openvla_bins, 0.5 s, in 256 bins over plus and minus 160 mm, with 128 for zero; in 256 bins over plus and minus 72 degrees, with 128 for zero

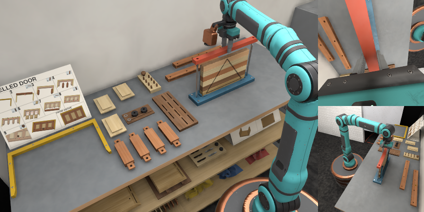R 347 -294 1280, 8 75 66, 47 55 -69, 31. Base. Camera 915, -8 -75 -66

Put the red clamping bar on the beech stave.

130 143 141 128 128 128 50 128 128 128
